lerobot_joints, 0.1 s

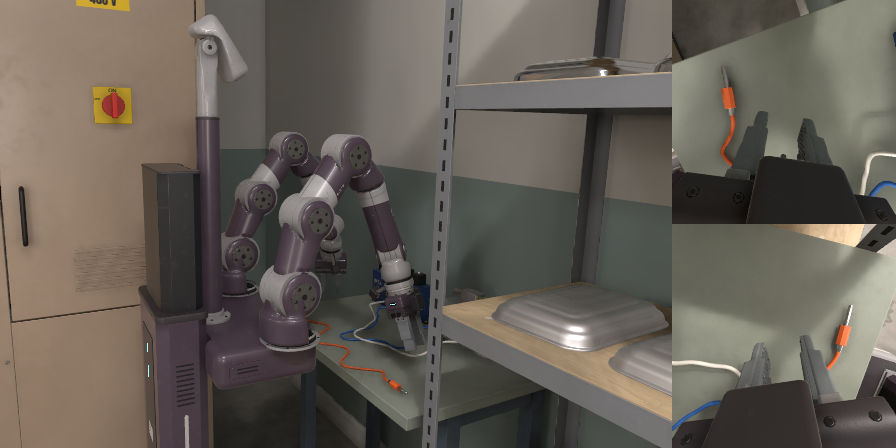R joints -9 14 12 130 -48 25 116, 374 -211 88, 15 -30 -94, -89 -45 -1, 34. L joints 4 22 3 131 -53 21 107, 397 276 84, 17 30 -94, 88 -48 0, 34. Torso joints 527. Base. Camera -388 -1245 607, 46 87 -18, 89 -46 2
{"right_j1.pos": -8.9, "right_j2.pos": 14.2, "right_j3.pos": 11.7, "right_j4.pos": 130.0, "right_j5.pos": -47.9, "right_j6.pos": 25.2, "right_j7.pos": 116.2, "right_grip.pos": 36, "left_j1.pos": 3.9, "left_j2.pos": 22.0, "left_j3.pos": 2.7, "left_j4.pos": 131.2, "left_j5.pos": -53.2, "left_j6.pos": 20.9, "left_j7.pos": 107.1, "left_grip.pos": 36, "t1.pos": 527.2, "forward.pos": 0.0, "left.pos": 0.0, "turn_left.pos": 0.0}

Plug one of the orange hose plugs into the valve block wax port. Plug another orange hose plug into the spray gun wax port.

{"right_j1.pos": -9.7, "right_j2.pos": 11.0, "right_j3.pos": 17.5, "right_j4.pos": 132.9, "right_j5.pos": -49.6, "right_j6.pos": 25.9, "right_j7.pos": 133.9, "right_grip.pos": 36, "left_j1.pos": 6.7, "left_j2.pos": 19.7, "left_j3.pos": 8.2, "left_j4.pos": 132.5, "left_j5.pos": -59.2, "left_j6.pos": 21.8, "left_j7.pos": 123.9, "left_grip.pos": 36, "t1.pos": 527.1, "forward.pos": 0.0, "left.pos": 0.0, "turn_left.pos": 0.0}
